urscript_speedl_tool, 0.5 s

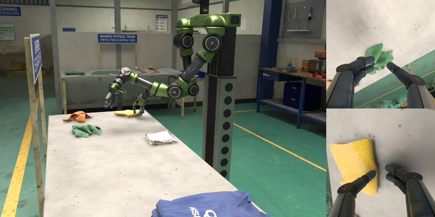R -199 610 2350, -29 92 25, 69 38 -61, 21, tips 0 -19 146, 12 19 147, -12 19 147. L -344 453 1935, -36 93 -12, -31 -24 -92, 27, tips 0 22 146, 12 -22 146, -12 -22 147. Base. Camera 1441, 0 23 97, 100 -1 0

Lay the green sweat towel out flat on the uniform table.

speedl(in_tool([-0.009, 0.038, -0.042, -0.28, -0.02, -0.05]), a=5) # right
rq_move(213) # right
set_thumb([0.000, 0.000, 0.000]) # right
set_index([0.000, 0.000, 0.000]) # right
set_middle([0.000, 0.000, 0.000]) # right
speedl(in_tool([0.000, 0.000, 0.000, 0.00, 0.00, 0.00]), a=5) # left
rq_move(202) # left
set_thumb([0.000, 0.000, 0.000]) # left
set_index([0.000, 0.000, 0.000]) # left
set_middle([0.000, 0.000, 0.000]) # left
set_base([0.000, 0.000, 0.000])
